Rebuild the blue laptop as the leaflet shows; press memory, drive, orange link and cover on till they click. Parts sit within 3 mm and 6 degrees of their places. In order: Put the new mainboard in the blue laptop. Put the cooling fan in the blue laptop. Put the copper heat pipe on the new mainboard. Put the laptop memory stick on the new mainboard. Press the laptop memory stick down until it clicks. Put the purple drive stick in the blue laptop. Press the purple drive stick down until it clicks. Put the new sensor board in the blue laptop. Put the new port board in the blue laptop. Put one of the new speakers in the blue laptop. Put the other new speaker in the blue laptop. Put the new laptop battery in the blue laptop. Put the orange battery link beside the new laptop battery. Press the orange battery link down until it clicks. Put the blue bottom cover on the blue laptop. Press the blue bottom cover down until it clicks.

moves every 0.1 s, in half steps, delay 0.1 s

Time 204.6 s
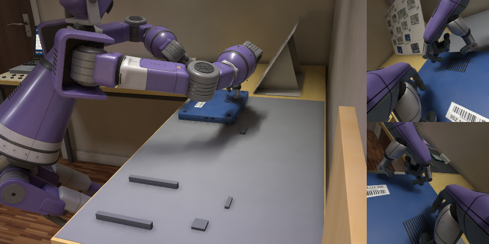C523 R542613584498600507474493596028t517517607i516576608m506544575r490540566e509571499 L514613594507600504419508442029t517484607i516424608m506456574r490460566e446552639

R498418499t499500500 L500418500
R497456500 L500456500
L500488500
R502500501
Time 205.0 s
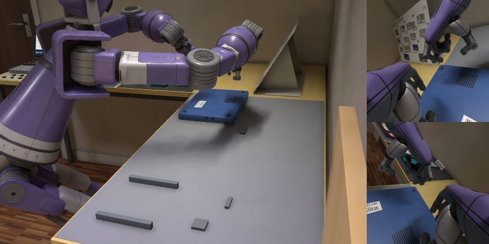C523 R541599584498600507474493596028t516517607i516576608m506544575r490540566e510566500 L514599594506600504419508442028t516483607i516424608m506456574r490460566e445547639

hold
hold
hold
R500502500
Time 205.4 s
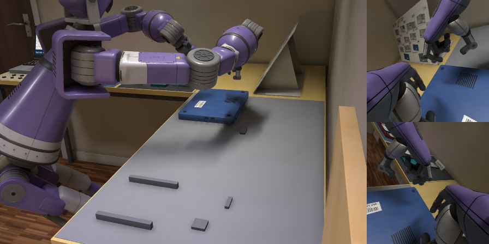C523 R541599584498600507474493596028t516517607i516576608m506544575r490540566e510566500 L514599594506600504419508442028t516483607i516424608m506456574r490460566e445547639

hold
L500500500
hold
hold
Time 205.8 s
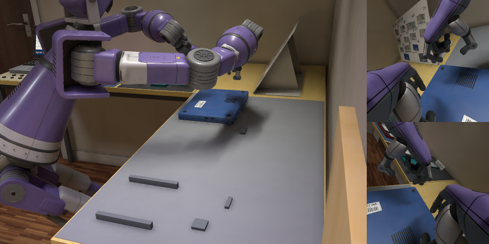C523 R541599584498600507474493596028t516517607i516576608m506544575r490540566e510566500 L514599594506600504419508442028t516483607i516424608m506456574r490460566e445547639

hold
hold
hold
hold
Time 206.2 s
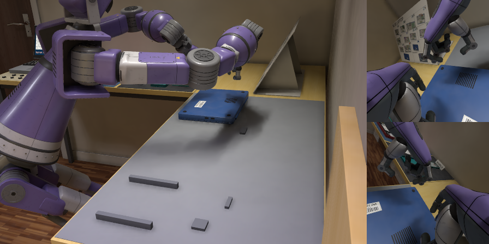C523 R541599584498600507474493596028t516517607i516576608m506544575r490540566e510566500 L514599594506600504419508442028t516483607i516424608m506456574r490460566e445547639

done
